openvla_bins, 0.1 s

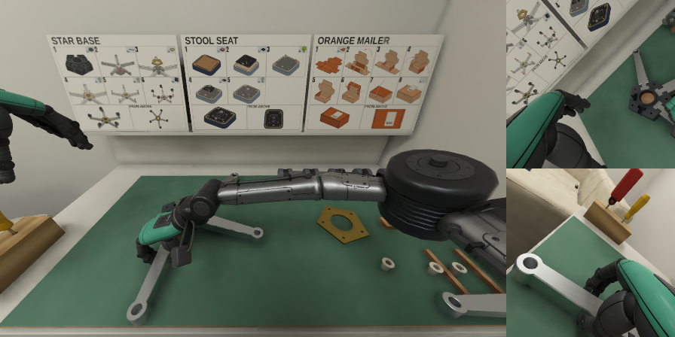R -217 212 402, -16 83 53, -99 -13 -9, 25, tips 15 25 124, 24 65 125, 7 66 126, -10 43 56, -22 42 51. L -362 -20 303, 1 84 54, -20 53 -82, 96, tips 15 12 123, 21 -106 124, 4 -106 125, -13 -107 122, -28 -104 102. Base. Head 0 20. Camera 432, 0 -84 -54

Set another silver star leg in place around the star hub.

128 129 128 128 128 128 27 127 120 130 128 132 129 128 132 130 128 128 128 128 128 128 128 128 128 128 128 128 255 128 128 128 128 128 128 128 128 128 128 128 128 128 128 128 128 128 128 128 128
